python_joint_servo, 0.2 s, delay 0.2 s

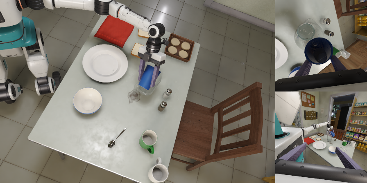R joints 57 33 -6 124 -62 86 -2, 309 -58 438, -7 95 -30, 100 5 -8, 128. L joints 84 78 -68 45 102 -81 -95, 494 684 193, 50 -16 -85, 78 52 36, 68. Torso joints 289. Camera 943 345 1134, -38 26 -89, 28 95 16
right.servo_j([0.996, 0.572, -0.103, 2.161, -1.081, 1.500, -0.038])
right.gripper.move(0.128)
left.servo_j([1.467, 1.362, -1.181, 0.779, 1.783, -1.413, -1.664])
left.gripper.move(0.068)
torso.move(0.289)

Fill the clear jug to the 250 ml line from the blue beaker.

right.servo_j([0.995, 0.572, -0.102, 2.161, -1.080, 1.500, -0.038])
left.servo_j([1.496, 1.352, -1.187, 0.796, 1.715, -1.436, -1.638])
left.gripper.move(0.065)
